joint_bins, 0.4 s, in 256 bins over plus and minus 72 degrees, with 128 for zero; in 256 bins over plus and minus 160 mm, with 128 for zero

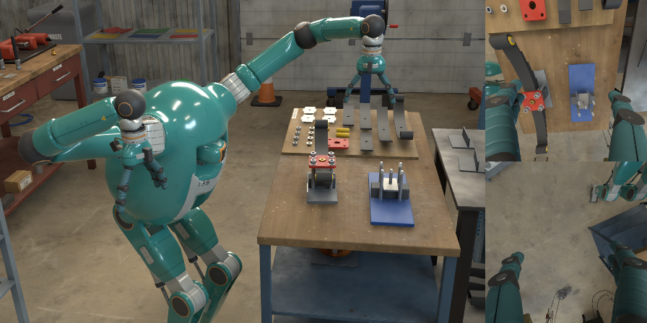R joints 127 133 -71 122 119 -113 -67, 269 -459 232, 0 0 -100, 0 100 0, 126, tips 0 -75 146, 12 74 147, -12 74 147. L joints 155 79 -113 75 -61 101 39, 539 352 280, 0 1 -100, 96 28 0, 126, tips 0 75 145, 12 -74 147, -12 -74 147. Torso joints 382. Base. Camera 1183 -1379 886, -50 76 -41, 84 54 -4

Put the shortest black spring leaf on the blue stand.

128 128 128 128 128 128 128 255 128 128 128 128 128 128 128 128 128 128 130 128 129 127 128 127 255 128 125 128 128 132 128 128 132 128 128 128 128 128
